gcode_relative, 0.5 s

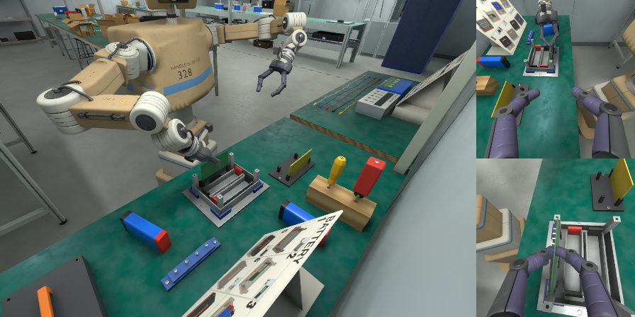R 383 -316 116, 9 65 -75, 96 -27 -11, 0, tips 0 -7 146, 0 5 146. L 444 -2 259, -20 -74 -65, -97 26 0, 52, tips 0 35 146, 0 -34 147. Base. Camera 695 -792 578, -33 70 -63, 90 43 2

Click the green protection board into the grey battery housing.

T1 G91 G1 X-0.1 Y0.2 Z-30.9
T1 M100 (thumb) 0.0 0.3 -1.1
T1 M100 (index) 0.0 1.0 1.0
T2 G91 G1 X0.0 Y0.0 Z0.0 A0.0 B0.0 C0.0 S51.6
